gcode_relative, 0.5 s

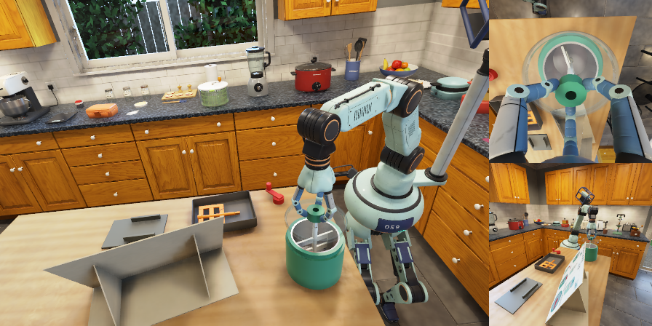R 356 -409 224, 0 0 -100, 90 -44 0, 40, tips 0 -28 145, 25 14 146, -23 13 145. Base. Camera 953 -533 742, -86 -8 -51, -4 100 -9

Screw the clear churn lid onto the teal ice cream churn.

G91 G1 X-0.5 Y0.5 Z-9.8 A0.0 B0.0 C0.0 S24.7
